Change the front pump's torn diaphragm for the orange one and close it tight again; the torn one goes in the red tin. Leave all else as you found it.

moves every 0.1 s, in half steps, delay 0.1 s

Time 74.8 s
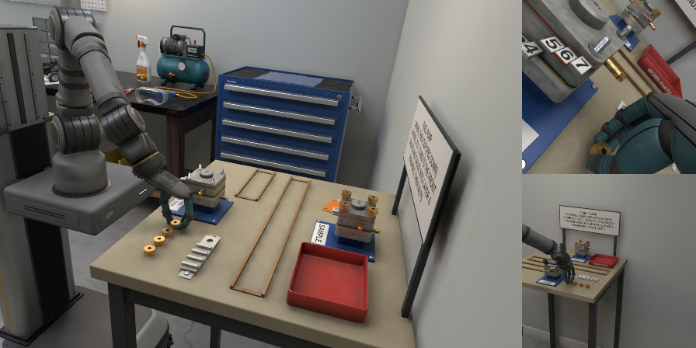C523 R464603414499600500596500472012t513526604i518550605m504552605e394519471

Rt500499500i500501500m500502500
R500502500t500498500i500502500m500503500
R500500500t500498500i500503500m500503500
R500492500t500494500i500508500m500506500
R500484500t500489500i500513500m500511500
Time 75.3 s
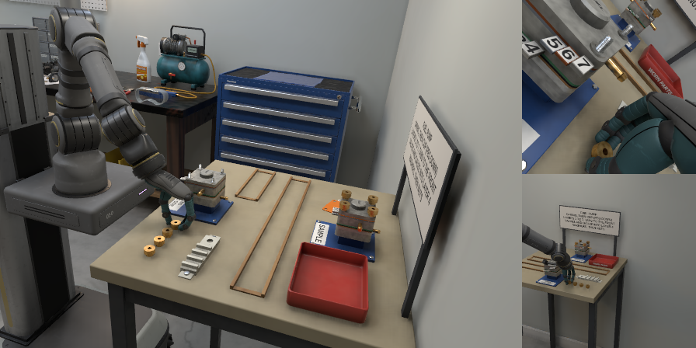C523 R464603414499600500596500472018t513523605i519553606m504555605e395519471

R501474499t500485500i500517500m500515500
R501464499t500482500i499519500m500518500
R501454499t500481500i499519500m500518500
R500442500t500481499i499516500m500518500
R500432500t500488499i500512499
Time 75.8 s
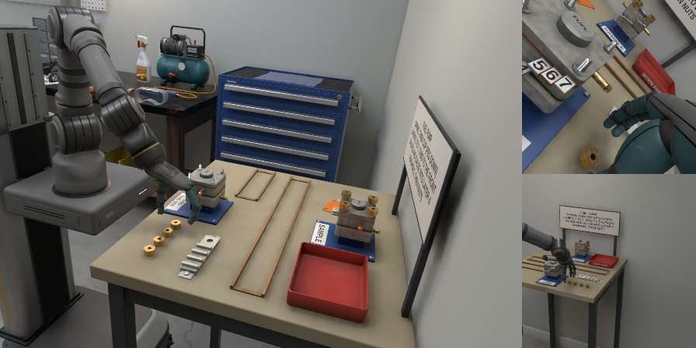C523 R464597414500600500596500472064t513501605i518578606m503577606e393518473

R501424501
R504420504
R507422513
R515428527
R522438540
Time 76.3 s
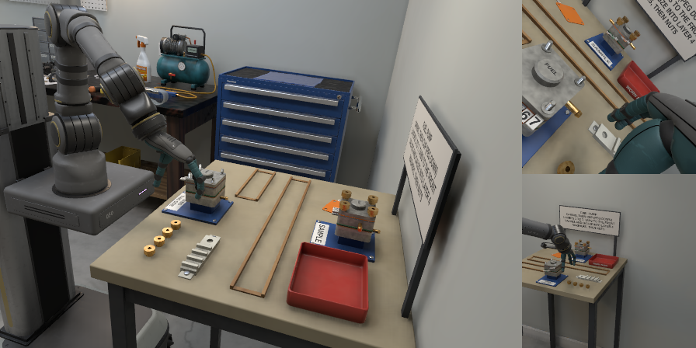C523 R465582415500600500596500472081t512492604i518586605m503587606e390517477

R531454553
R537470562
R538484566
R538494569
R535500563
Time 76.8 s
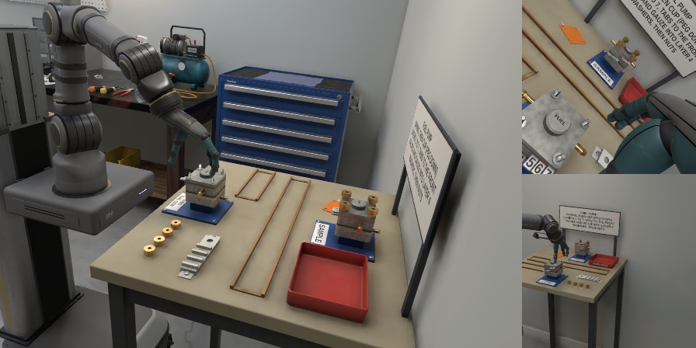C523 R471575426499600500596501472081t512492604i518586605m503587606e387517481

R531508556
R523516542
R515524527
R508536514
R504544504
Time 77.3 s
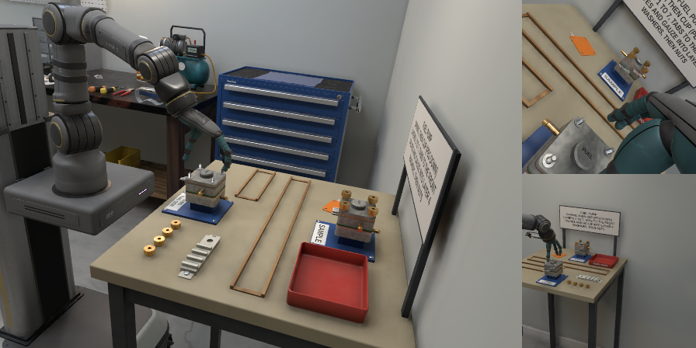C523 R476577435499600500596501472081t513492604i518586605m503587606e386517483

R501546501
R501540499
R500526500
hold
hold
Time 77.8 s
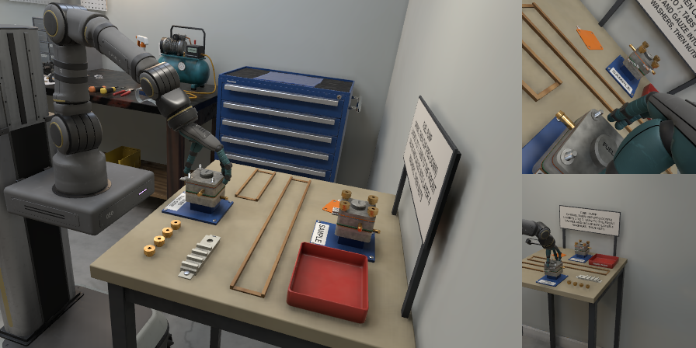C523 R476585436499600500596500472081t513492604i518586605m503587606e387517482

R500502497
hold
hold
Rt500507501i500496500m500496500
Ri500496500
Rt500506500i500497500m500496500
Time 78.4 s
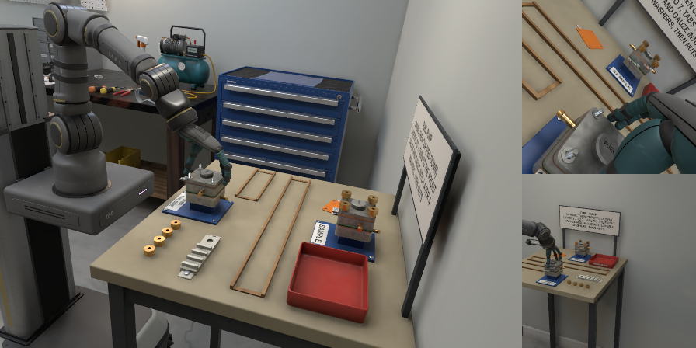C523 R476585436500600500596500472080t513493604i518585605m503586606e387517482

Rt500503500i500504499m500496500
Rt500499500i500507498m500496500
Rt500498500i500506498m500496500
Rm500495500
hold
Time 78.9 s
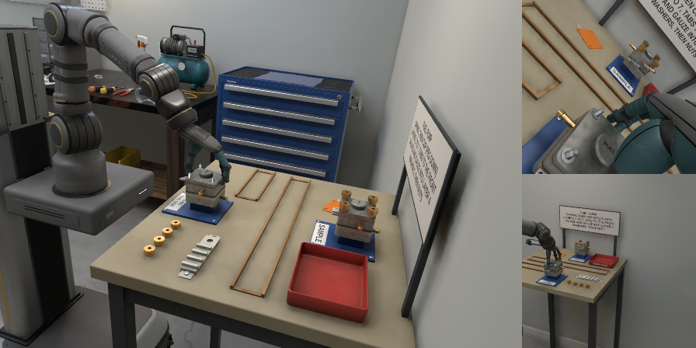C523 R476585436500600500596500472073t513497605i518584606m503579606e387517482

Rt500502501i500501500m500500499
Rt500507501i500499500m500499500
Rt500511501i500496501m500498500
Rt500511501m500497500
R500498500t500508500m500495500
Ri500497501m500493500
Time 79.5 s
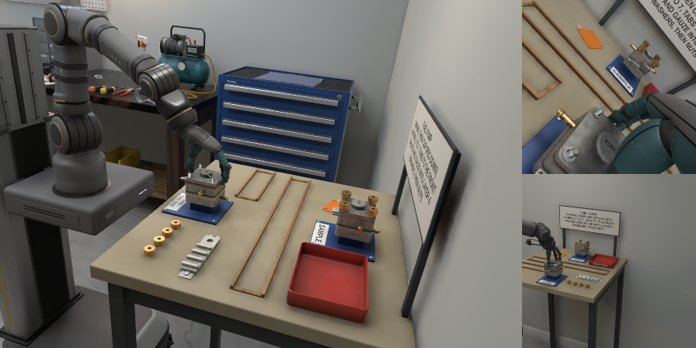C523 R476585436499600500596501472067t513501605i517582606m503580605e387517482

R501494499
R501492499i500496501
R501488499t499508501
R501484499
R501482499
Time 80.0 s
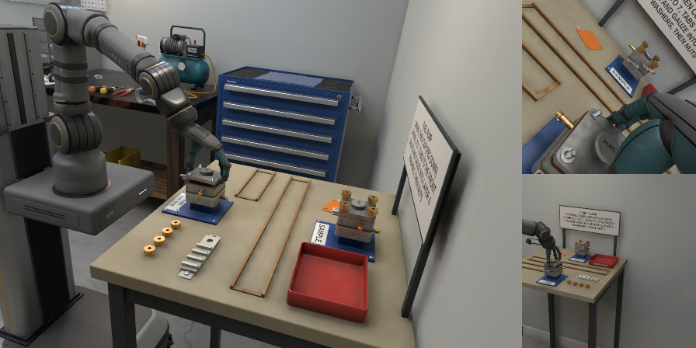C523 R476584436499600500596501472067t513500605i518581607m503579606e387517482

R501478499
R500476500
R500476500
R508474509
R525474526
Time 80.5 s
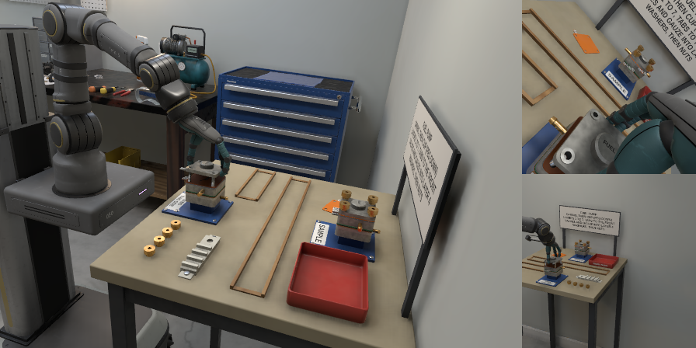C523 R476580436500600500596500472067t513500605i518581607m503579606e386517482

R547478552
R569486578
R586494598
R595498608
R597510610500500497500
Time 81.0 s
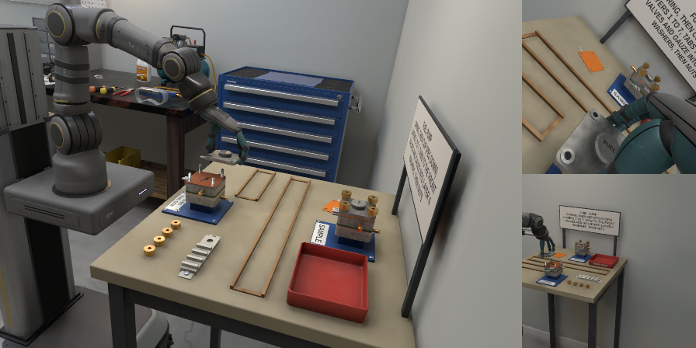C523 R485577446499600500596501472067t513500605i518581607m503579606e389517482

R593530605
R577560587
R554596562e560516473
R532612536
R515610516
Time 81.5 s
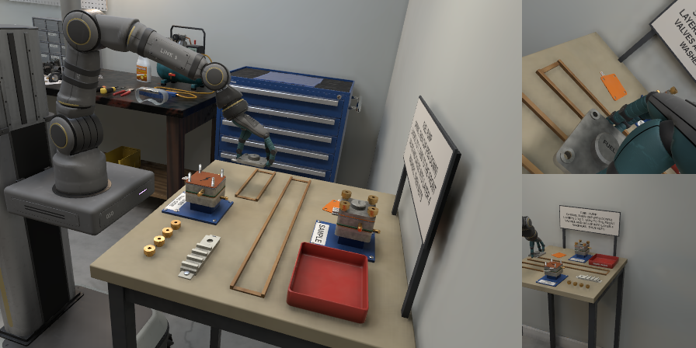C523 R502587466500600499596500472067t513500605i518581607m503579606e400519478

R504588507
R501564501
R500540500
hold
hold
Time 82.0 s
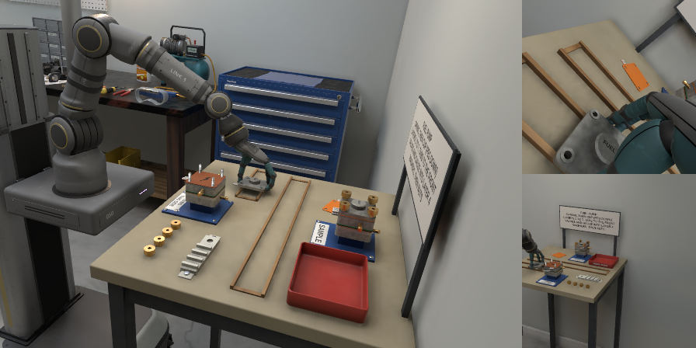C523 R504601467500600500596500472067t513500605i518581607m503579606e407521475

R499502499t500510500i500498500
hold
hold
hold
hold
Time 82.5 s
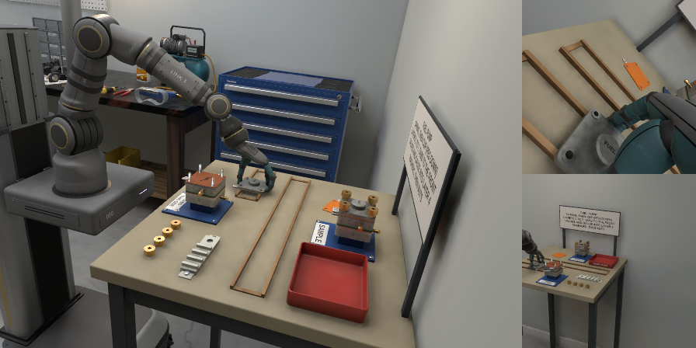C523 R504602467500600500596499472067t513500605i518580607m503579606e407521475

Rt500505501i500499500m500498500
R501502499t500501500i500501500m500501500
Rt500499500
Rt500499500i500502499m500502500
Rt500498500m500503500
R499496499t500498500m500503500
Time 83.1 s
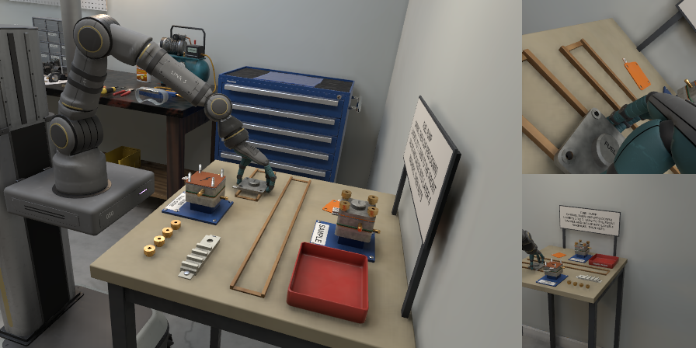C523 R504603467500600500596500472070t512498605i518581607m503580606e407521475

R499486499t500497500i500502499m500503500
R499474499i500503499m500502500
R500456500i500504499
R500446500t500498500i500506499m500504500
R500454500i500507498
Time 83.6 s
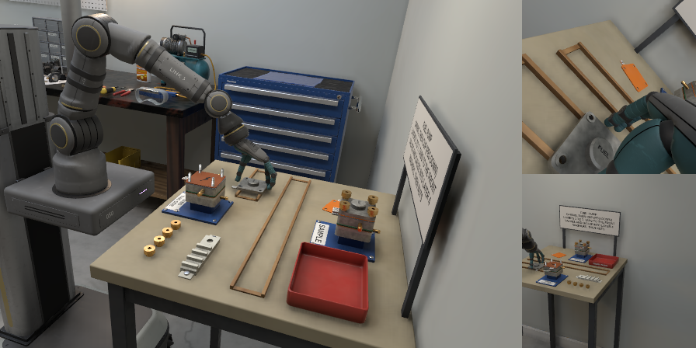C523 R504600467500600500596500472074t512494605i517579607m503583606e406521475

Ri500507498
Rt500499500i500504499
Rt500499500i500501500
hold
hold
Rm500499500
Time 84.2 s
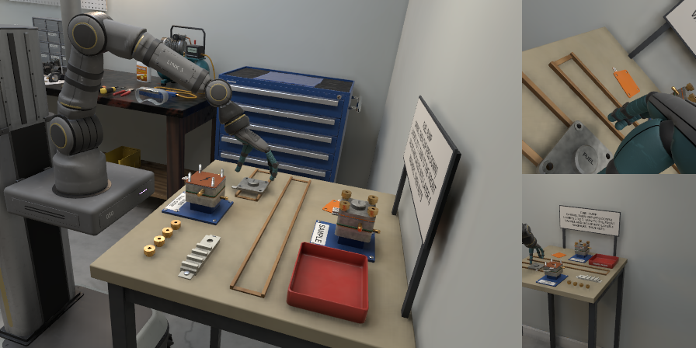C523 R504594467500600500596500472081t512492604i517587605m503587606e404520476

Rt501499500i499501500m500486498
Rt500498499i497502499m501463487
Ri496503499m502453467
Rt500498500m502465461
Ri498502499m501484469
Rm501496485
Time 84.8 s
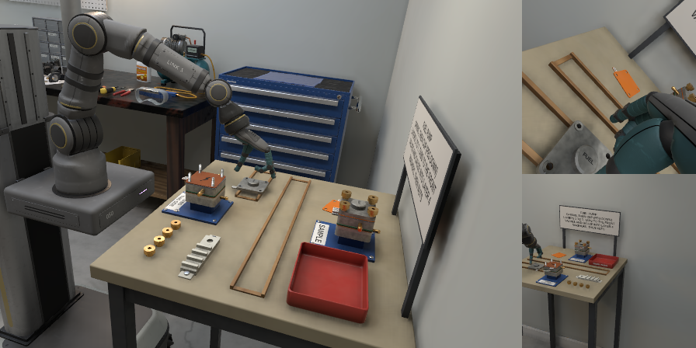C523 R504594467500600500596500472063t512490603i514588604m504545586e404520476

Rm500499494
hold
R500484497t500505501i499491499m500500499
R500460497t500509500i499485492
R492428489501500501500t500512496i500488494
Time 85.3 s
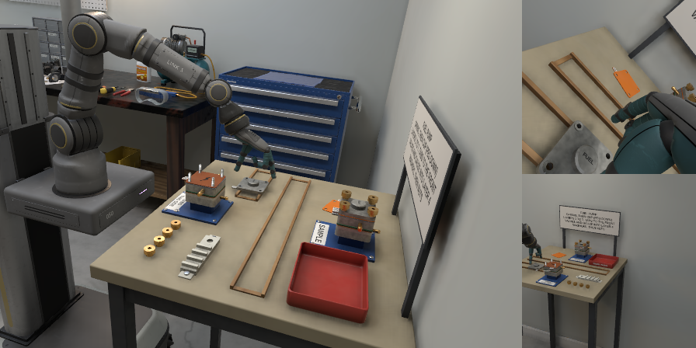C523 R504594467500600500596500472059t513490603i513587604m505537562e404520476

R481402474t500510492i500495494
R457402450t500505494i500499497
R434424422501500501500t500503494
R414454402t500503500i501496498m500500499
R405480389500500503500t500501498i500500499m500499500
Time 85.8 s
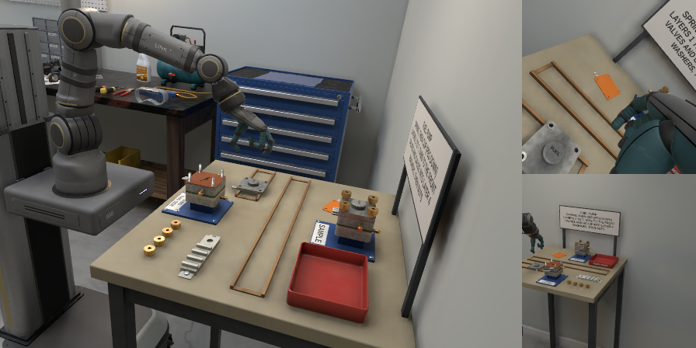C523 R498578461500600500596500472039t513504597i512574597m505537562e396518479

R402492386i500501500m500499500
R402502386500500503500m500500501
R417518402
R443540432
R470548463
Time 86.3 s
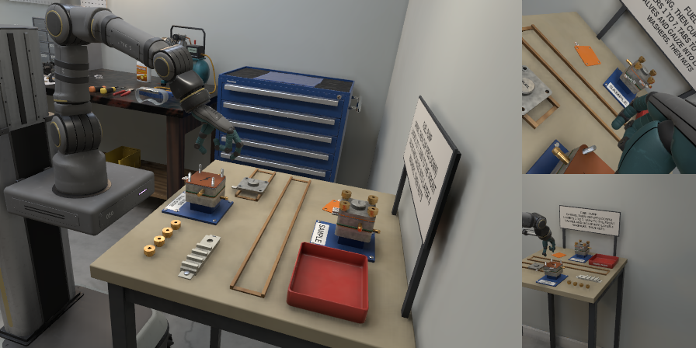C523 R481576442499600501596501472037t513505596i513574596m505536563e388517483

R488538484
hold
hold
hold
hold
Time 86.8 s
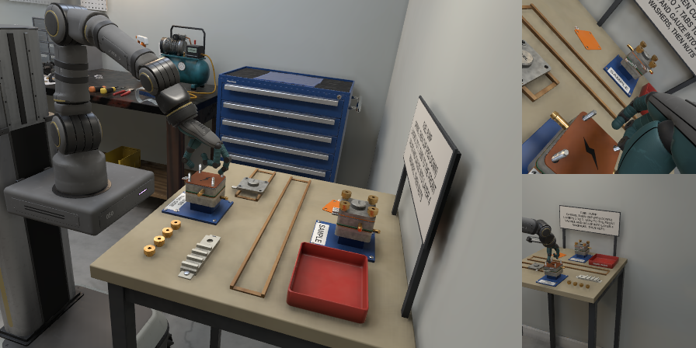C523 R476582435498600500596502472038t513505595i513574596m505537563e388517482

R500502500t500498503i500503504
R500504500
R500506500t500497503
R501506499
R503508500
hold
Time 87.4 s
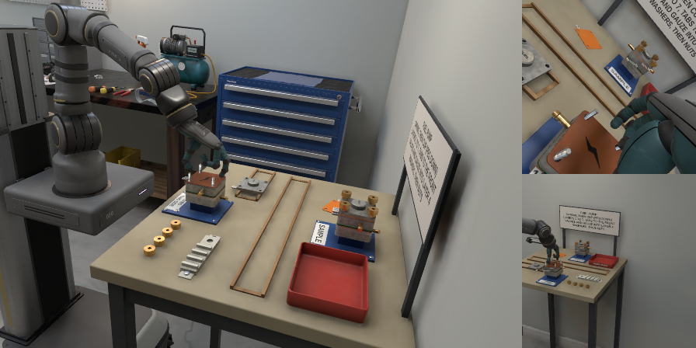C523 R475583435498600500596502472042t513502599i513577600m505537563e388517482

R501506501
R500506500
R500508500
R500510500
R501512499
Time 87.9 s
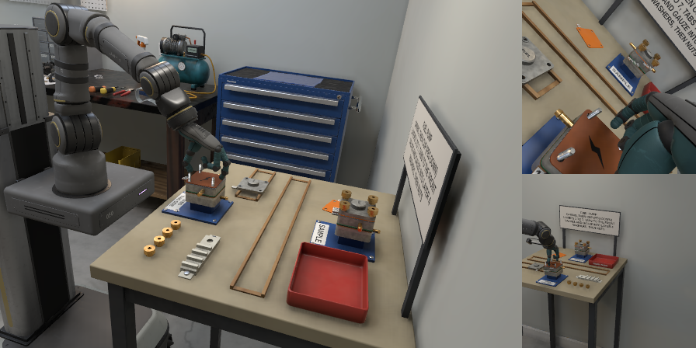C523 R476584435498600500596502472042t513502599i513577600m505537563e388517482

R501512499
hold
hold
R500504500
R500504500501500501500
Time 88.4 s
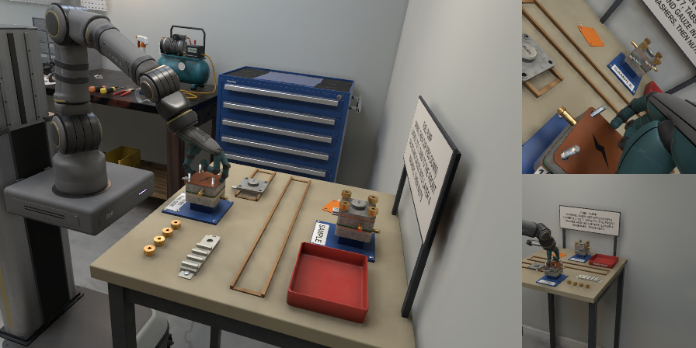C523 R476586435498600500596502472042t513502599i513577600m505537563e388517482

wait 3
Rt499505494i500495494
R501504499
R500508497t500505494i500495494
R499508499t500501501i500498501
Rt501503501i501494499m500500498
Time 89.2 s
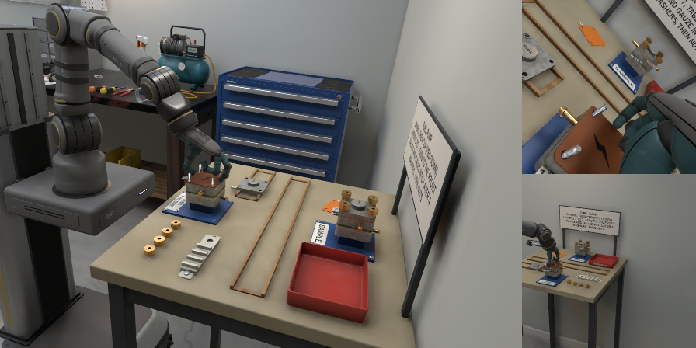C523 R476587435498600501596502472036t512506593i512574594m505537563e389517481

Rt500504499i500494498m500500497
hold
Ri500497499m500500497
Rt500503499i500497499m500500497
Rt500503498
